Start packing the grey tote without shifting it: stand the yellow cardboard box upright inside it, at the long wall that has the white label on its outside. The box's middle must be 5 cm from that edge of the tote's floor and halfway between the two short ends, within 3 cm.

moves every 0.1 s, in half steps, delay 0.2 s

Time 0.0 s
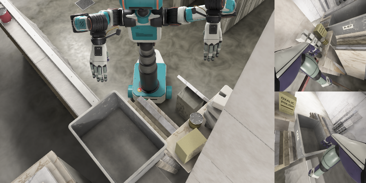C560 R442744422500600500494500400093t515490622i521603619m504605623r487605619l472601598e403746498 L560744446500600500506500600093t515510622i521397619m504395623r487394619l472398598e597753519

hold
Lt500502500i500498499m500499500
R500498502 Lt500509498i500490495m500494497r500497499l500499500
Lt498518493i500480488m500485491r500491495l499494496
L500498502t500522487i500476483m500479486r500480487l499489492
Lt502518485i500485486m500481485r500481486l498484485
Lt500509491i500492491m500490491r500486488l498485485
R500500500 Lt500503495i500498495m500494493r500495494
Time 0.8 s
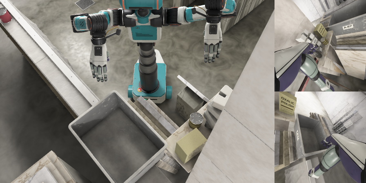C560 R442744422500600500494500400093t515490622i521603619m504605623r487605619l472601598e403746498 L560744446500600500506500600093t515531613i521374606m504377612r487380611l471390593e597753519

Li500499498r500495495
Li500502501m500501500r500499499
L494502492t500497502i500505505m500505505r500505504l501503504
L485506476498502498500t500496503r500505505
L475510461496504490500t500495503i500505504m500504504r500504504
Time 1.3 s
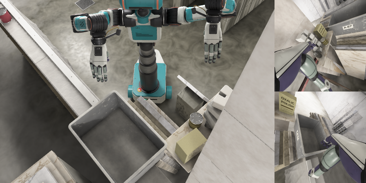C560 R442744422500600500494500400093t515490622i521603619m504605623r487605619l472601598e403746498 L560744446500600500506500600093t515537605i521371600m504369604r487370601l469378580e597753519

L469514449492506482500t500498501i500501501m500501501
L463514445488510478500t500492505i500505503m500503501
L463516447485514472500t500498501i500501501m500501501
L465516449483514470500t500495504i500503502m500502502e478488479
L465516447483514470500t500501499i500499500m500500501e476488481
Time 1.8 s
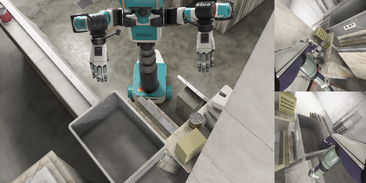C560 R442744422500600500494500400093t515490622i521603619m504605623r487605619l472601598e403746498 L552748434514599493513506599093t515529610i521377606m504375609r487375606l470381584e592751513

L465516447483514468500
L465518447483514468500
L465518447483514470500
L467516447483514470500
L469518447483514468500
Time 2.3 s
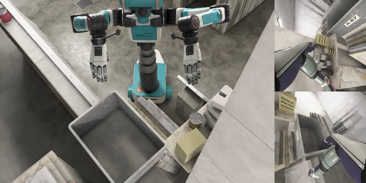C560 R442744422500600500494500400093t515490622i521603619m504605623r487605619l472601598e403746498 L543752418539588475529514595093t515529610i521377606m504376610r487375606l470381584e585749506

L469518445483514468500
L469520445485514470500e475500477
L471520445483514470500e476500479
L471518447483516468500
L473520445483516468500
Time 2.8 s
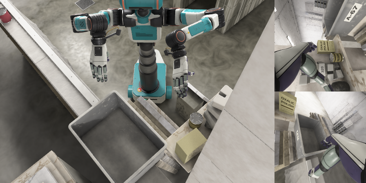C560 R442744422500600500494500400093t515490622i521603619m504605623r487605619l472601598e403746498 L535757402558569457545517587093t515529610i521377606m504375610r487375606l470381584e578749499

L475520443483514470500
L475520445483514470500
L477522445483514468500
L479522442483514468500e473514475
L481522442483514470500e475516475
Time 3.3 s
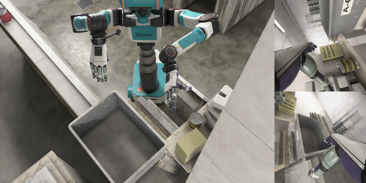C560 R442744422500600500494500400093t515490622i521603619m504605623r487605619l472601598e403746498 L528761386567543439561514578093t515529610i521377606m504376610r487375606l470381584e571752491

L483522442483516470500e477522473
L487522440485516468500
L491524436485514468500
L495524434485512474500
L501524434490510482500
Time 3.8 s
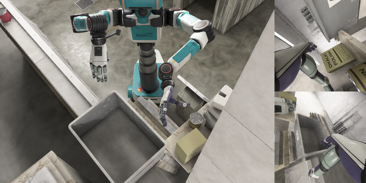C560 R442744422500600500494500400093t515490622i521603619m504605623r487605619l472601598e403746498 L523767369566513426574505567093t515529610i521377606m504376610r487375606l470381584e563757484

R500498502 L509520442494506490500
R502500500 L517516458e478520482
L514506478
L506500494
hold
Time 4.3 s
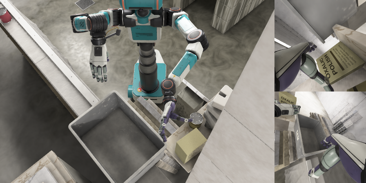C560 R442744422500600500494500400093t515490622i521603619m504605623r487605619l472601598e403746498 L524772353562500422578500562093t515529610i521377606m504376610r487375606l470381584e556766476

hold
R498498502 L498498500
R498498502
L500498498
L512500488
L521502478500498498500
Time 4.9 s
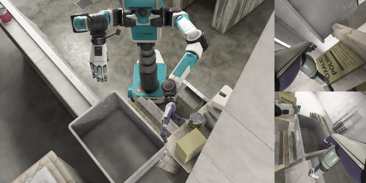C560 R442744422500600500494500400093t515490622i521603619m504605623r487605619l472601598e403746498 L525772353562500422578500562093t515529610i521377606m504376610r487375606l470381584e555766476

L527502469
L527502465500500500500
L521502470
L518498482
L510496490
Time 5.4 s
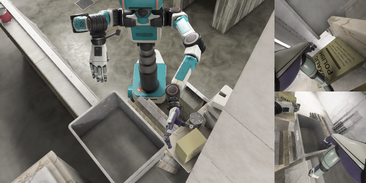C560 R442744421500600500494500400093t515490622i521603619m504605623r487605619l472601598e403746498 L530773346563500422578499563093t515529610i521377606m504375610r487375606l470381584e551770473

L506498494
L500500494
hold
hold
hold
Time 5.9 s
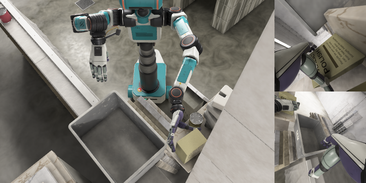C560 R442744422500600500494500400093t515490622i521603619m504605623r487605619l472601598e403746498 L533773343563500422578500563093t515531609i521377606m504376610r487375606l470381584e548772472

L508500508t499500500i500503502m500503502r500504502l501502502
L510500514t499500500i500507505m500506505r500507505l502505505
L508498512t500501500i500509507m500509507r500510507l502508507
Lt501500500i500510507m500510507r500510508l501509508
Li500503502m500511507r500508506l500508507
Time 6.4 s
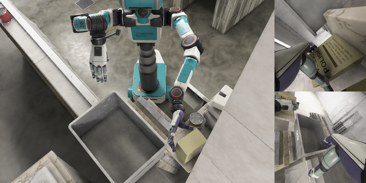C560 R442744422500600500494500400093t515490622i521603619m504605623r487605619l472601598e403746498 L533773344563500422578500563093t515531609i521380608m504378612r487378609l471384586e550772473

Li500498498m500511506r500497498l500508507
Lm500511504l500508506
Lt500496503i500505503m500502500r500506502l500503502
Lt500485509i500513506m500505500r500505502l500502501
Lt500479511i499516506m500506500
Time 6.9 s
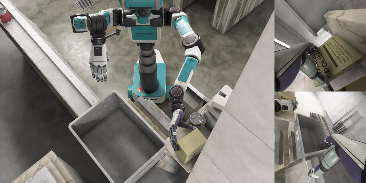C560 R442744422500600500494500400093t515490622i521603619m504605623r487605619l472601598e403746498 L533773344562500422578500562093t515531609i521383611m504391622r487382613l472396597e551771473

Lt500485506i500509503m500505501r500501500
Lt500486505i500511504m500509502
Lt500483505i500514505m500511503r500499500
Lt501480504i500516506m500513502
Lt501476504i499518507m500514502r500499500l500499499
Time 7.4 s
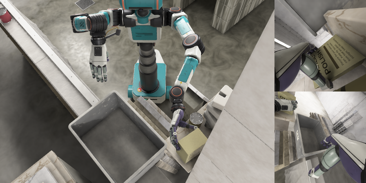C560 R442744422500600500494500400093t515490622i521603619m504605623r487605619l472601598e403746498 L533773344562500422578500562093t515517619i521393616m504394622r487388615l472397598e551771473

Lt501475504r500502501
Lt501474504i499521506r500503501
Lt502473504i499522506
L504498502
L504494502t502471504i499524506m500514501
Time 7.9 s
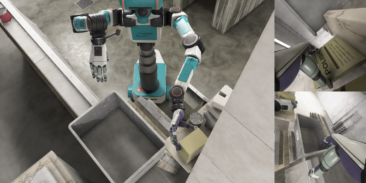C560 R442744422500600500494500400093t515490622i521603619m504605623r487605619l472601598e403746498 L533773344562500422578500562093t515516619i521391617m504396623r488389616l472397597e551771473

L504490504t502469504l500500501
L504484504
L502478506t500467504i499525506m500515501
L498474506t498465504i499526506l500502501
L496474508t495464503i498527506m500515501l500503502
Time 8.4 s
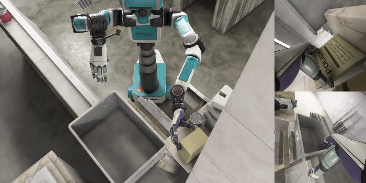C560 R442744422500600500494500400093t515490622i521603619m504605623r487605619l472601598e403746498 L534771345563500422578499563093t520516620i522391617m504396623r488390616l472397597e551770474

L498478506t494463503r500501500l500502501
Lt493462503i498528506m499516501
L500492504t493461503i499529506m499517501l500501500
L502496502t492460502i500528506m499519501r500499500l500502501
L502496502498500500500t492459502i500529506m500519501l499500500
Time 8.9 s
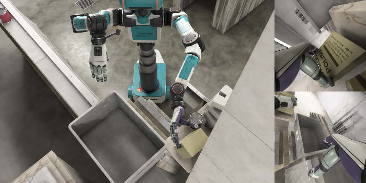C560 R441744422500600500494500400093t515490622i521603619m504605623r487605619l472601598e402746498 L533768345563500422578500563093t521515620i521393617m505396623r488391616l472399599e551768474

L502496504t492458502m500520501l500498499
L498498506t492457501i499531506r500502501
L496500510498498498500
R498498504 L486504516t493455501m499522501e506490506
L481506526500496500500e510486508
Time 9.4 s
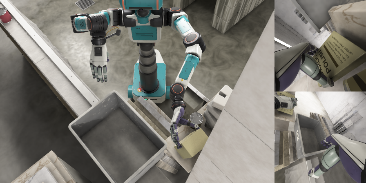C560 R442744421500600500494500400093t515490622i521603619m504605623r487605619l472601598e403746498 L534768346563500422578500563093t519514621i522392617m506395622r488391616l472399598e552769474

L475504535500494500500
L471502541500494500500
L469500543500494500500
L469498545500492500500
L469500543502492500500
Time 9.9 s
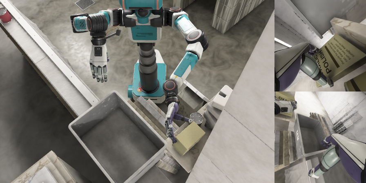C560 R442744421500600500494500400093t515490622i521603619m504605623r487605619l472601598e402746498 L528770354566499425575501566093t517514621i523393618m505395622r488392617l472398598e555766476

L473500537502494500500
L479502528
L486502520500498500500e496488504
L492502512502498500500t494456501m501523501r500501501l500501500e494490502
hold
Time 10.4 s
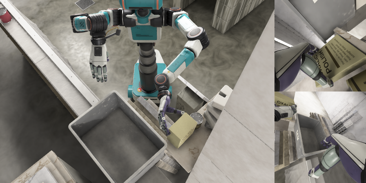C560 R442744422500600500494500400093t515490622i521603619m504605623r487605619l472601598e402746498 L521771363570499429571501570093t517514621i522393618m505395622r488392617l472398598e556763478

hold
Lm501524501r500504501l500499499
hold
Lt498476503i500515504m500512501r500502501l500499500
L500500502t500499500i500499500m500499500r500499500l500501501
Lt500501500r500498500l500501500
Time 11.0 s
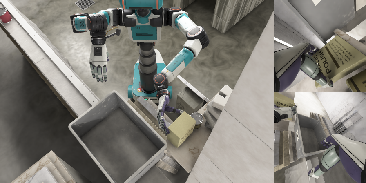C560 R442744422500600500494500400093t515490622i521603619m504605623r487605619l472601598e402746498 L521772364571500429571501571093t516514621i522393618m504395622r488393617l472398598e556762478

Lm500500499r500499499l500500499
Lt499500499i500501500m500500499r500499499l500498499
Lt499500499i500500499m500499499r500498499l500498499
Lt498503497i500495496m500495497r500494497l500495497
Lt498506495i499492493m500492495r500492495l499491494
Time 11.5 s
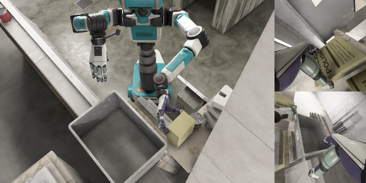C560 R442744422500600500494500400093t515490622i521603619m504605623r487605619l472601598e402746498 L521772364570500429571500570093t517517620i523391617m504393621r487390616l472398597e556762478

Lt499509494i499492492m500489493r500489492l499490492
L500498504t499507496i499494494m500491494l499491492
Lt500505498r500493495
R500500500 Lr500497498l500498498
R500500500 Lr500499500
